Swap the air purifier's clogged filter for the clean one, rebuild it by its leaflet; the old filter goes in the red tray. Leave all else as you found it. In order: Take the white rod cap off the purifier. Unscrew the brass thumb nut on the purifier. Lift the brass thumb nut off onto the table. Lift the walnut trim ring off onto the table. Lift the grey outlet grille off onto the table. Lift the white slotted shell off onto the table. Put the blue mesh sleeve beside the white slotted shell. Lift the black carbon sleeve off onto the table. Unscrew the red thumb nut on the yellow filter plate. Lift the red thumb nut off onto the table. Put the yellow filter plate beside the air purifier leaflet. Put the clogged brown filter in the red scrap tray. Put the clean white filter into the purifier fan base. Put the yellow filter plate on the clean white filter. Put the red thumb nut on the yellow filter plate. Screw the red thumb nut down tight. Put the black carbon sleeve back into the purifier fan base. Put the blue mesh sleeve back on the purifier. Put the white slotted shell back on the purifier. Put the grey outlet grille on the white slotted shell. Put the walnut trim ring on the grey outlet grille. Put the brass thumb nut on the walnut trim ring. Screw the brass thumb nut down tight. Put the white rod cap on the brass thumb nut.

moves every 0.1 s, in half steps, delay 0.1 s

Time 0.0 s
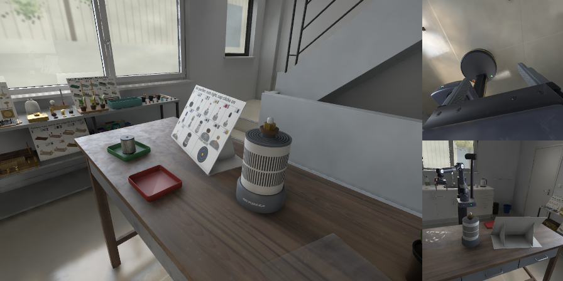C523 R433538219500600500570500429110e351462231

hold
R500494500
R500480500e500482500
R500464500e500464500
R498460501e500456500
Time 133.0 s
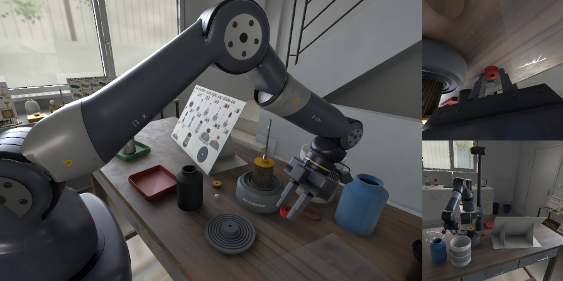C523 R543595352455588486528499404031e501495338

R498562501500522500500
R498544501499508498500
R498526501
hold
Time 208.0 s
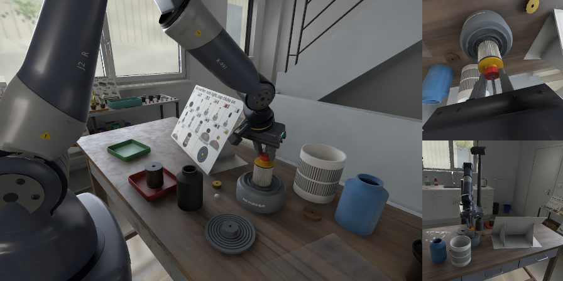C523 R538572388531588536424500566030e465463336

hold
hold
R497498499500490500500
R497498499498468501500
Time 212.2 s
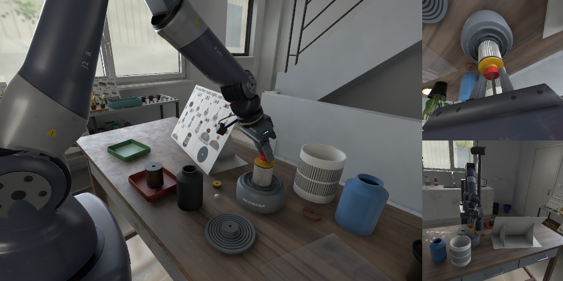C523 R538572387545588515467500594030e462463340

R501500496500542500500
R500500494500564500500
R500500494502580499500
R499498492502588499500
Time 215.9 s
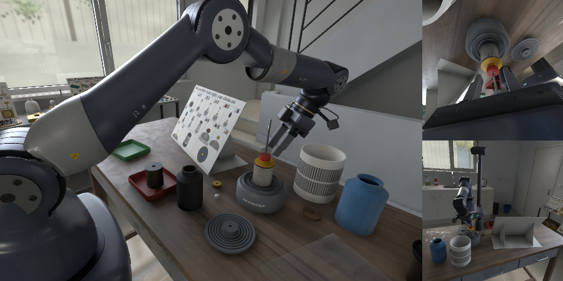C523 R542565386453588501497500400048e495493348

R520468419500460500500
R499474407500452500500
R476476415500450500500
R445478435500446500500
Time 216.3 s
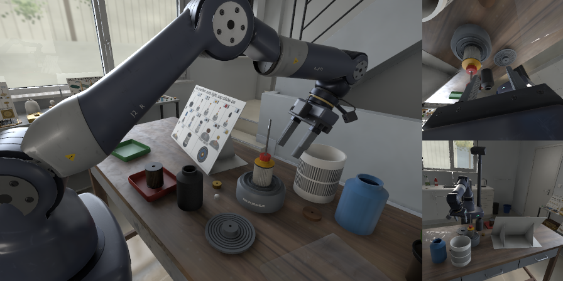C523 R545559370455588488526500403061e496491344

R416478460498442501500
R400480480498440501500
R397484496500440500500
R394494507500440500500
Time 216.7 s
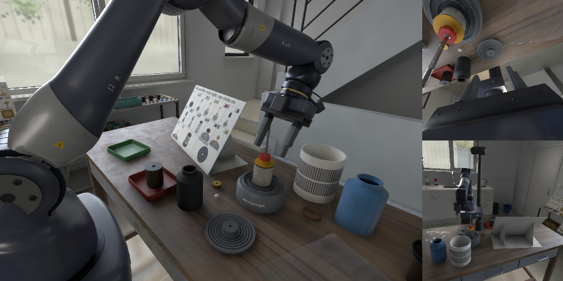C523 R527555362463588470563500423061e481475341

R397504515500440500500
R402516522500440500500
R407526526500442500500
R411536531500442500500
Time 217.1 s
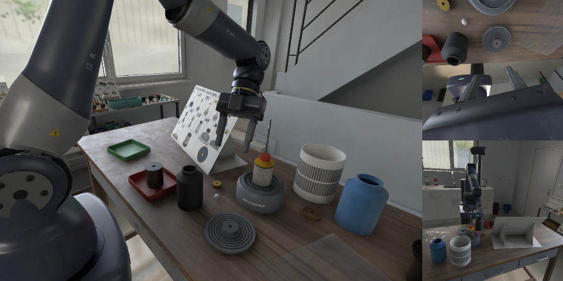C523 R506557366481588457591500459061e463464342

R419542535500442500500
R422544536501444502500
R431540533501450502500
R447530525500470500500
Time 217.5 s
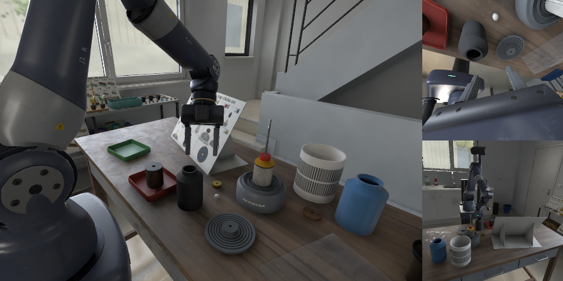C523 R488566374501588453600500501061e451461346

R465518516
R485510505501500502500
hold
hold
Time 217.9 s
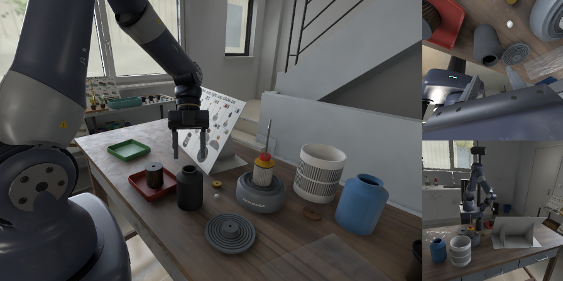C523 R481570377505588453600500510061e447461350

R500498500
hold
hold
hold
R499516498
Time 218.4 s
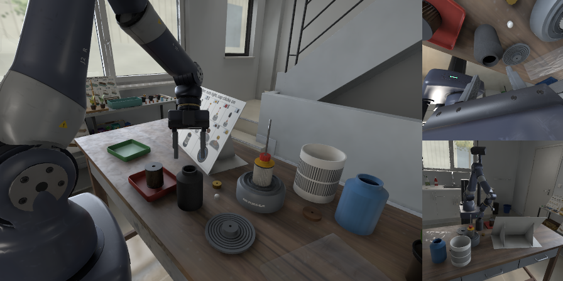C523 R481570377504588453600500509061e448462350

R499532498
R499538498
R499534498
R499526498
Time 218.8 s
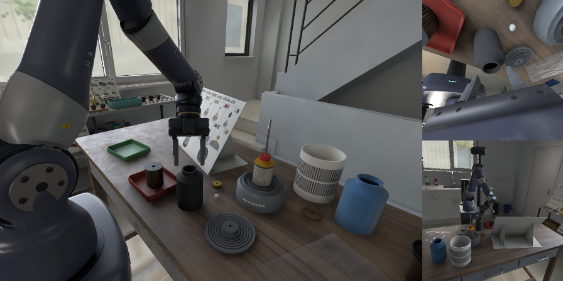C523 R481577377504588453600500509061e450464354

R499518498
R501508497
hold
hold
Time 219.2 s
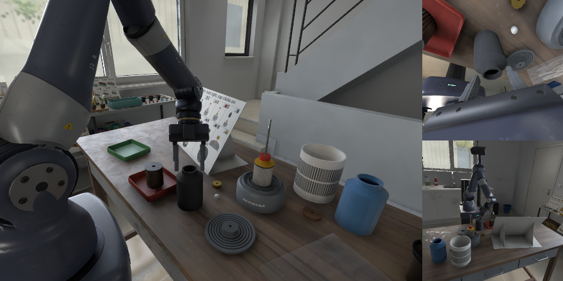C523 R481580377504588453600500509061e451465355

R499498498502500499493
hold
R499500498500500500500
R500500500500500500493
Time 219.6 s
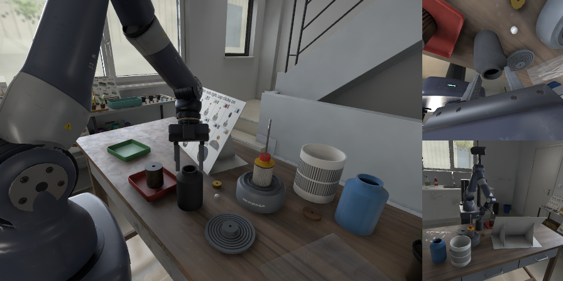C523 R481580377504588453600500509054e450465355

hold
R499498498500500500493
hold
R501498497500500500493
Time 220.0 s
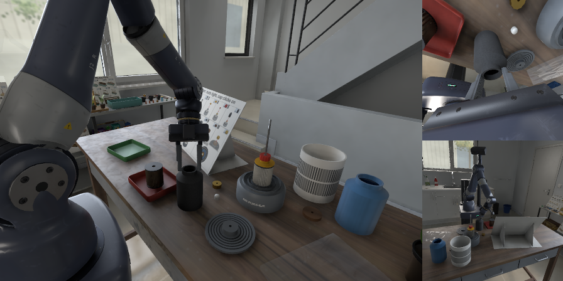C523 R481580378504588453600500509043e450465355

hold
hold
R499500498500500500504
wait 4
R501476497
R506452498500498500500
R523430500500494500500
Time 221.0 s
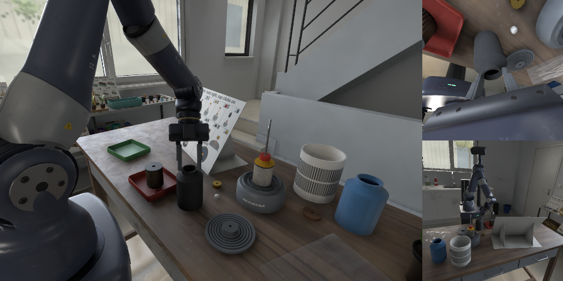C523 R482577378504588453600500509043e449463352

R542418504500488500500
R555412506500484500500
R561414506500484500500
R564414507500484500500
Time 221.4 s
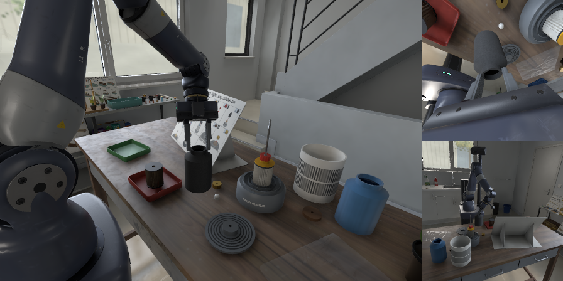C523 R489562379508588454598500517043e448460347

R560414507499482498500
R555412506499482498500
R553408505499484498500
R550408504500484500500
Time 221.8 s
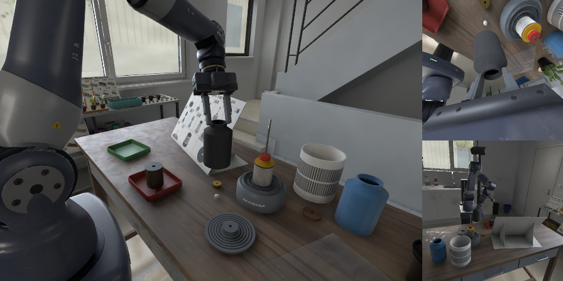C523 R502543381514588455595500530043e448459343

R548408504500482500500
R551408505500484500500
R553410507499484498500
R562418508499482498500
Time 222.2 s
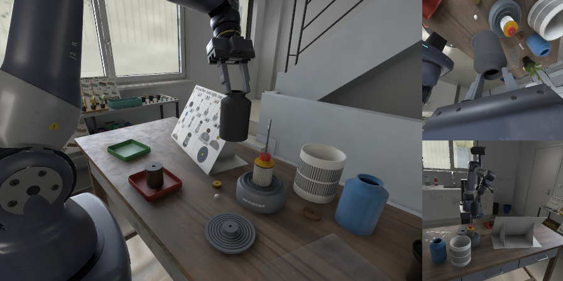C523 R513523382519588458591500542043e449459341

R573432508500482500500
R582458509500484500500
R582486509499486498500
R560510507
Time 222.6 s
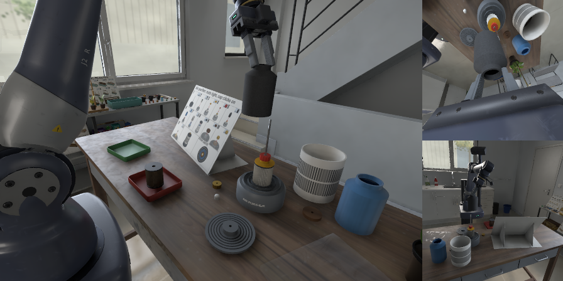C523 R529508384524589460585500553043e457463346

R529522503
R508516499
hold
R497500497
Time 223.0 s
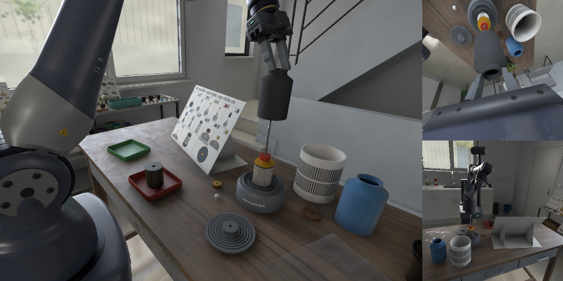C523 R538512386526588461583500556043e462466349

hold
hold
hold
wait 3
R499518498
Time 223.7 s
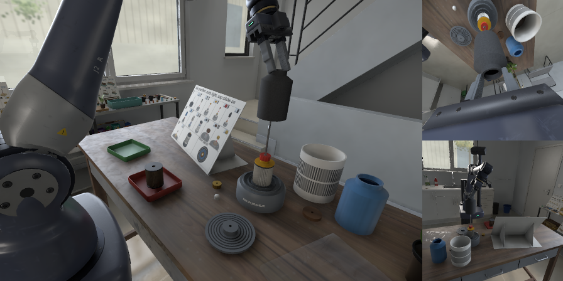C523 R537512385526588461583500556043e462466348

R498540501
R498556501
R498562501
R499570498
